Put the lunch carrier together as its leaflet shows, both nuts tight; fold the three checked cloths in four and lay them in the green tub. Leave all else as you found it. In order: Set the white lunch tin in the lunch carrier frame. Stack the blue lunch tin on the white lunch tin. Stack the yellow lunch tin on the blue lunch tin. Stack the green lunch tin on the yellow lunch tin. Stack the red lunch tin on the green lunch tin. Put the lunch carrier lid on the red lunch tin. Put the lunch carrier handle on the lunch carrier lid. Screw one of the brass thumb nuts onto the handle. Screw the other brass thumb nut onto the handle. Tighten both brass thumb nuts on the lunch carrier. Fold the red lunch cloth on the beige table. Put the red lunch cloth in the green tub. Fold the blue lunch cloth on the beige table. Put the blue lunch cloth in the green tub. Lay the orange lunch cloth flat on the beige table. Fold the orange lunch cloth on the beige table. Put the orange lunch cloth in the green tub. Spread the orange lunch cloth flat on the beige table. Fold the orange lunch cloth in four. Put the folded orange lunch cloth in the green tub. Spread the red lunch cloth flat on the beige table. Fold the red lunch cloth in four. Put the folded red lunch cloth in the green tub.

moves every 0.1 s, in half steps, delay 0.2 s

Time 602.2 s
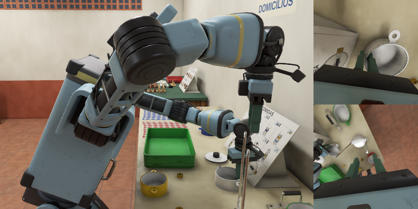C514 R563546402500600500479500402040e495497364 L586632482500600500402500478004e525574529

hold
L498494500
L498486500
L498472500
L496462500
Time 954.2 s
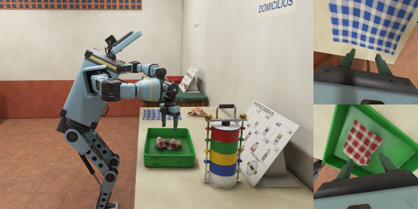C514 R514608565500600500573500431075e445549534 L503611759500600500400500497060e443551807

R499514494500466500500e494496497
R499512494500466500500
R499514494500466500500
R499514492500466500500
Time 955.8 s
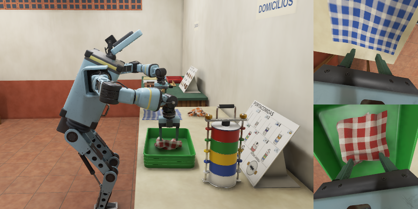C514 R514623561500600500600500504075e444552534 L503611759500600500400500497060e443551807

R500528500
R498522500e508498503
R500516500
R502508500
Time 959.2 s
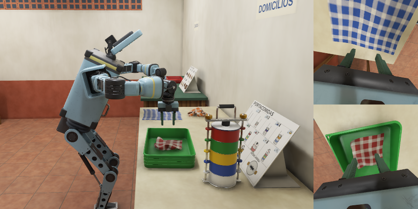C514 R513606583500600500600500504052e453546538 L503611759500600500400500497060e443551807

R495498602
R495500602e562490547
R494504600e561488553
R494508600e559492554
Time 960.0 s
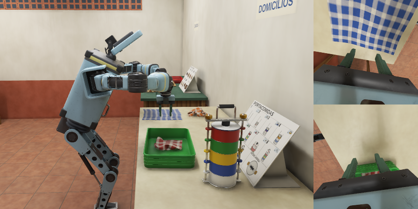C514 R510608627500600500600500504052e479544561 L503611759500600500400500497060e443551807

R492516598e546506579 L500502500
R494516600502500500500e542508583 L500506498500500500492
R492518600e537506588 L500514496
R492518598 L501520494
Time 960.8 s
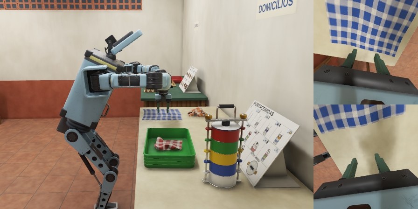C514 R508616671500600500600500504052e495548599 L503616757500600500400500497052e444553806

R494526576e502514575 L501530492
R493530566e499520566 L501528492
R495532552e497522552 L499528492
R498528542e495518544 L501522494
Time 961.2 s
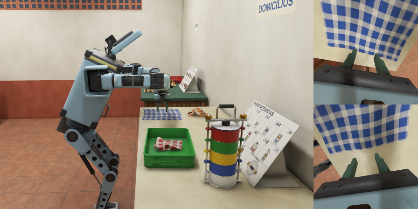C514 R506621689500600500600500504052e496552616 L503623756500600500400500496052e446556805

R499522530 L500514496
R498514518 L500510498
R499504508
hold
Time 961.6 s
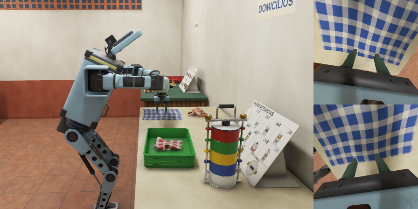C514 R506626697500600500600500504052e495555623 L503627754500600500400500496052e446557805

hold
R500502500 L500502500
R502506500 L500508500
R504512500 L498516500
R504516498 L498522498
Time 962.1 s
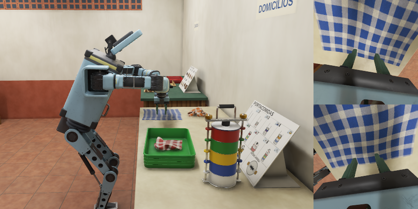C514 R506627698500600500600500504052e495556624 L503628754500600500400500496052e447558804

R504520498 L500526498
R504522498 L500526500
R504522500 L498522500
R502520500 L500516500
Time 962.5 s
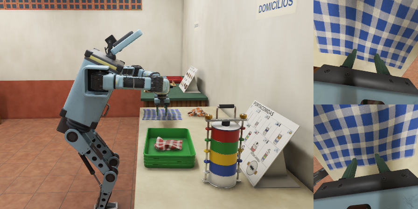C514 R507631698500600500600500504052e495559624 L503633754500600500400500496052e447560804

R502514500 L500510500
R502510500 L500506500
R500508500
hold
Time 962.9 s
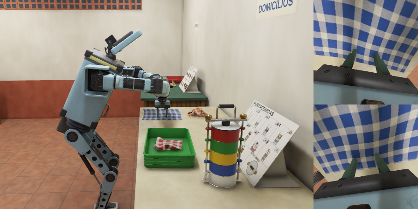C514 R507635697500600500600500504052e494560625 L503636754500600500400500496052e447561804

hold
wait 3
L500502500
hold
hold
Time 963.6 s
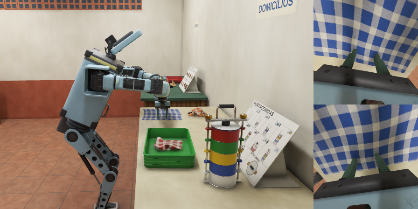C514 R507635697501600500600499504052e494561625 L503636754500600500400500496052e447561804

hold
L500502500
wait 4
R500502500500500502490 L500502500500500500492
R500502500500500502490
hold
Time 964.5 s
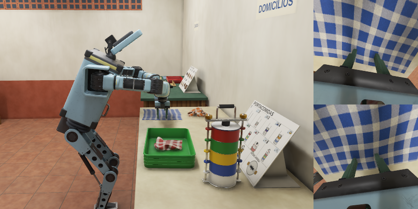C514 R507635697500600500600500504044e494561625 L503636754500600500400500496044e447561803

R500502502500500500503
R500502502500500500495 L500502500500500500494
R500502500500500500490
hold
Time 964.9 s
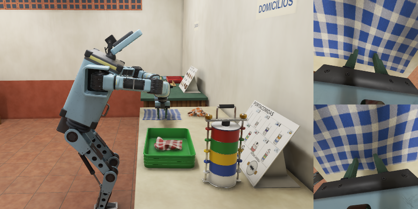C514 R507635698500600500600500504046e494561625 L503636754500600500400500496038e447561803

R500502500500500500503
R500502500500500500496 L500502500500500500493
hold
hold
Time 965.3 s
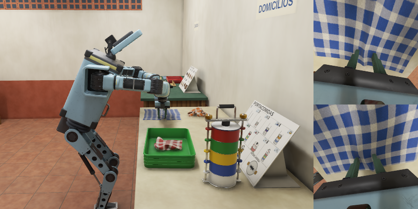C514 R507635698500600500600500504038e494561625 L503636754500600500400500496031e447561803

hold
R500502500500500500492 L502502500500500500493
hold
hold
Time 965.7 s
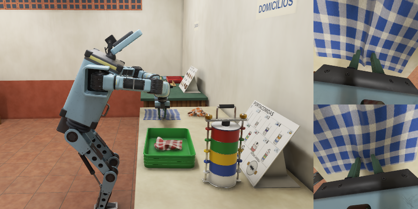C514 R507635698500600500600500504024e494561625 L503636754500600500400500496024e447561803

hold
R500502500500500502494 L500502500500500498494
hold
R500502500500500500500
hold
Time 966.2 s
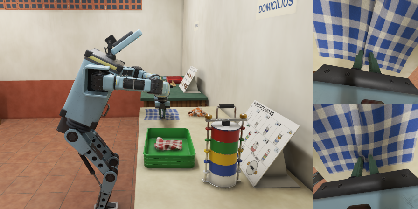C514 R507635698500600500600500504018e494561625 L503636754500600500400500496018e447561803

hold
R500502500500500500493 L500502500500500500493
hold
R502502498500500500496 L500502500500500500496
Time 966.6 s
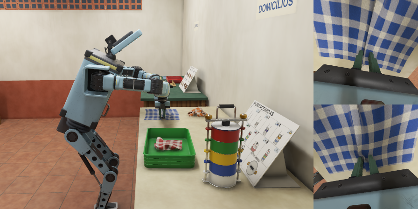C514 R507635698500600500600500504012e494561625 L503636754500600500400500496011e447561803

hold
L500502500500500500503
L500502500500500502495
hold
hold
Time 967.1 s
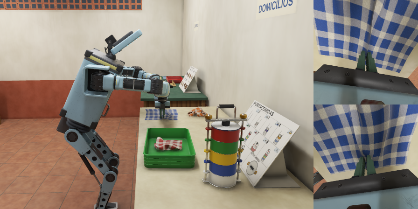C514 R507635698500600500600500504008e494561625 L503636754500600500400500496006e447562803

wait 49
R500500500 L500498502
R500496500 L500494502
R500488500 L502488500
R500480498 L500480500
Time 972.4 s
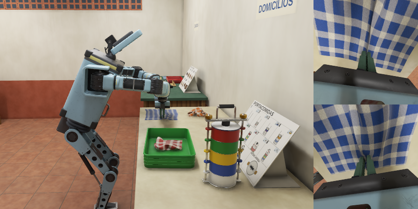C514 R507635698500600500600500504008e494561625 L503636754500600500400500496002e447561803

R500474498 L500474500e500482504
R502472500e502478498 L500472500
R502472500500500500495e502476500 L500472500
R500470500 L502470500
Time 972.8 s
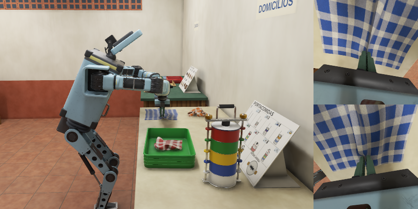C514 R507631697500600500600500504006e495558624 L503632754500600500400500496002e447558804

R500476500 L498476500
R502478500 L500478500
R500486500 L500486500
R500492500 L500492500
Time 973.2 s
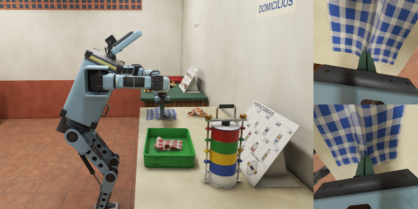C514 R507625698500600500600500504002e495554623 L503626754500600500400500496002e447556805

hold
hold
L500500500
hold
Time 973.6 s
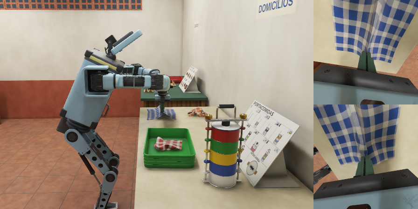C514 R507623698500600500600500504002e495554623 L503624754500600500400500496002e446556805

R500500498 L500498500
R500494498 L500494500
R502488498 L502488498
R503478494 L502478496
R505468492 L505468492
R505458492 L505458490
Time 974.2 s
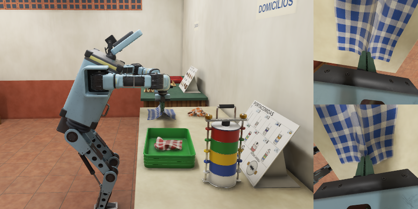C514 R507621697500600500600500504002e495553623 L503622754500600500400500496002e447555805

R505454490 L505454490
R505452488 L505452490
R507452491e499466490 L505452490
R507452491 L505452490
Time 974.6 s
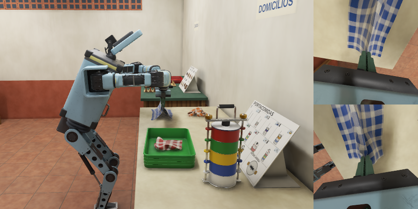C514 R508611695500600501600500504002e495548620 L504612751500600500400500496002e448551804

R507454489 L507452491
R508458483 L508458485
R513464475 L510464477
R518476464 L516474463e529482475
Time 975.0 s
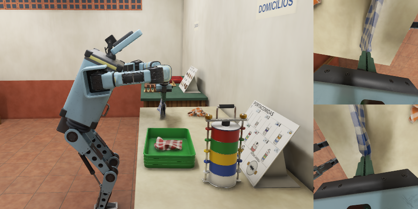C514 R510601692500600501600500504002e495542617 L506601749500600500400500496002e450548802

R521484454 L521484454e536484467
R526490444498500500500 L524490444e538490464
R526496440 L527496438
R526500438 L526498438
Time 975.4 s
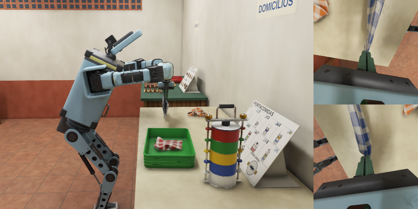C514 R515596683500600500600500504002e495540609 L510597739499600500400499496002e457545795

R529498437e493498447 L526498438
R527498436e491496447 L527498436
R527498438e491500451 L527498436
R526500438e491500455 L526500438
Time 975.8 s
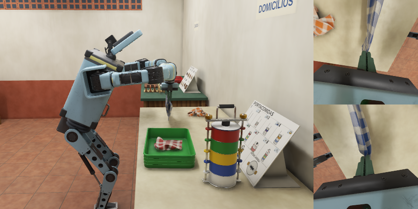C514 R520596669500600500600500504002e494540597 L516597726499600500400499496002e467544784

R528498439 L526498438
R524504444 L522504444
R519510452 L517510450
R510518463 L510518463500498498500
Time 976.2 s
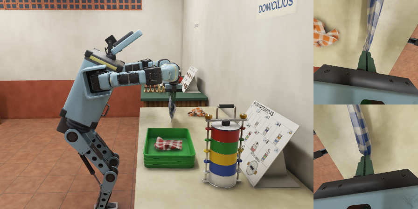C514 R525596657500600500600500504002e492540590 L521597714499600500400499496002e472544775

R501524474500500498500 L502524476498500496500
R493530485501500494500 L495530485498500496500
R489532493501500494500 L489534493501500494500e497506506
R484534496501500494500 L484534496501500492500e495506514
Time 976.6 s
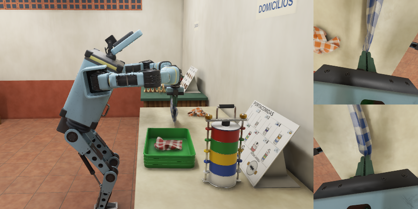C514 R527601650502600500600498504002e490543582 L523602706502600500400502496002e476547768

R482532498501500492500 L482532498501500490500
R478532498501500490500 L478534498501500492500
R478530498501500490500e493504485 L478530500501500490500
R476532498501500490500 L478530500499500490500
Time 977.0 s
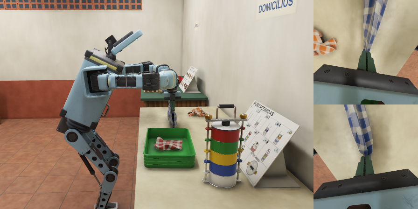C514 R524608649507600500600493504002e490546580 L519609705507600501400507496002e475548770

R478530500501500490500 L478530500499500490500
R476530500501500490500 L476532500501500490500
R474528497501500490500 L474528497501500490500
R472526497501500490500 L474526497501500490500
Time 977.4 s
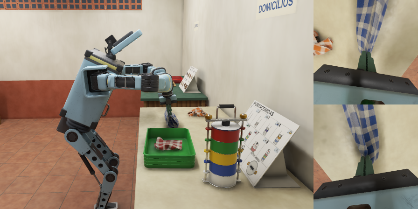C514 R519615649515599501599485504002e488547576 L514615705515599501401515496002e473551774

R472526497501500488500 L472526499501500490500
R472526497501500488500 L472526499501500488500
R472526499501500488500 L472526497501500488500
R472524499501500488500 L472526497501500488500
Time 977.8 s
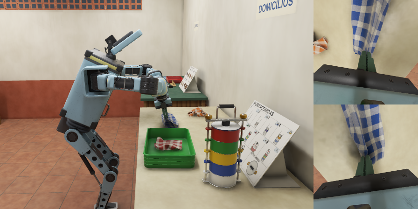C514 R512621648524597502597476504002e487551573 L507622705524597502403524496002e472555776

R470522497501500490500 L472524497501500488500
R470522497501500490500 L470522499501500490500
R470522497499500488500e500512502 L470520499501500490500e500508502
R468520497499500488500e502512504 L468520499501500488500
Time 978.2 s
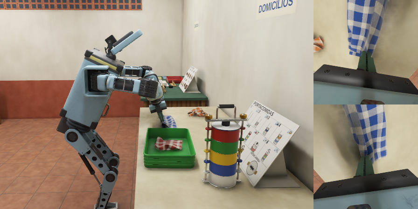C514 R505626648532595503595468504002e486555572 L501627704532595502405532496002e471559777

R468518497501500490500 L468520497501500488500
R470518497501500492500 L472518497501500492500
R476514498501500492500 L476514498501500494500
R482510500501500494500 L482510500501500494500
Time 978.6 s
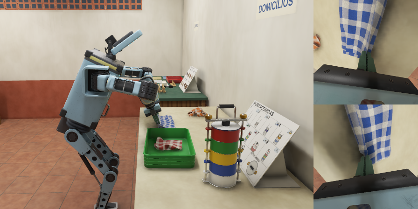C514 R499631647539592503592461504002e486559572 L494631704539592503408539497002e471562777

R490506499 L490506501
R496504500 L494504499500500498500
hold
hold
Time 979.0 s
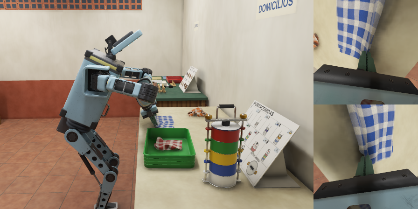C514 R496632647542591504591458504002e486560573 L492633704542591503409542497002e471563777

R500500500500500498500
hold
hold
R498496500500500500531 L498498500500500500531
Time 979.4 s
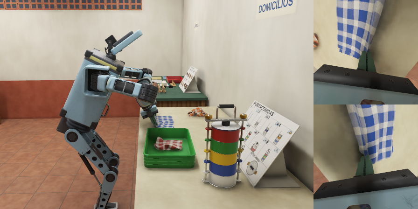C514 R496632647542591504590458504002e486561573 L492633703542591503409542497002e471564776

R494494499 L496494500
L496494500
R496498500 L496498500
R496496500 L496498500
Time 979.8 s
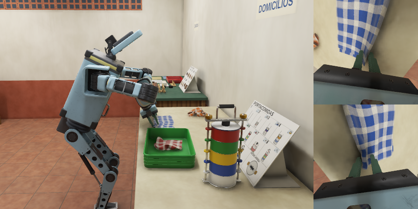C514 R495631647542591504590458504033e486561573 L491632703542591503409542497031e471563776

R494492499 L494492499
R490486499 L488484499
R486480499 L484478500
R482474498 L482472500
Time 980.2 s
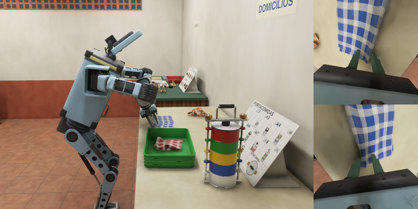C514 R494630647542591504591458504033e486560573 L490631703542591503409542497033e471563776

R482474498 L482470500
R488484499 L488482499500498502500
hold
R500500500 L500500500500500500500
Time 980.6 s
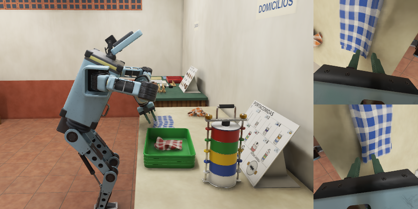C514 R490625647542590504590457504033e486558572 L486625703542591503409542497033e471561777

hold
R500498500500502502540 L500498502
R496488502500504504540e503486506 L502486504497496506500
R493480505501508508540 L503472508497490510500
R497478508501514514529 L512468517496484516500
